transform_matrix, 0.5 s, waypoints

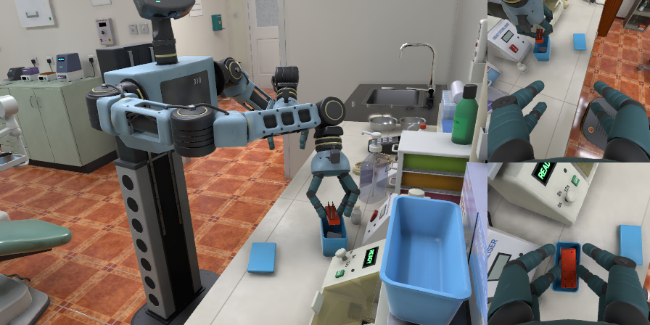R 596 -85 99, 25 -42 -87, -85 -53 1, 38, tips 19 -27 131, 19 27 131, -19 17 130, -19 -18 129. L 385 94 171, 32 -63 -71, -89 -45 0, 70, tips 19 43 131, 19 -43 131, -19 -43 131, -19 43 131. Camera 865 -760 527, -55 74 -39, 82 57 -8
right matrix: 0.465 -0.848 0.255 0.596 -0.738 -0.531 -0.416 -0.085 0.488 0.006 -0.873 0.099; gripper: 0.038; thumb: 0.019 -0.027 0.131; index: 0.019 0.027 0.131; middle: -0.019 0.017 0.130; ring: -0.019 -0.018 0.129
left matrix: 0.319 -0.892 0.320 0.385 -0.630 -0.452 -0.632 0.094 0.708 0.000 -0.706 0.171; gripper: 0.070; thumb: 0.019 0.043 0.131; index: 0.019 -0.043 0.131; middle: -0.019 -0.043 0.131; ring: -0.019 0.043 0.131

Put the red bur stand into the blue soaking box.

right matrix: 0.397 -0.891 0.221 0.596 -0.778 -0.454 -0.433 -0.079 0.486 0.000 -0.874 0.099; thumb: 0.019 -0.027 0.130; middle: -0.019 0.003 0.124; ring: -0.019 -0.003 0.123
left matrix: 0.319 -0.892 0.319 0.385 -0.630 -0.451 -0.632 0.094 0.708 0.000 -0.706 0.171; gripper: 0.071; thumb: 0.019 0.044 0.130; middle: -0.019 -0.044 0.131; ring: -0.019 0.044 0.131
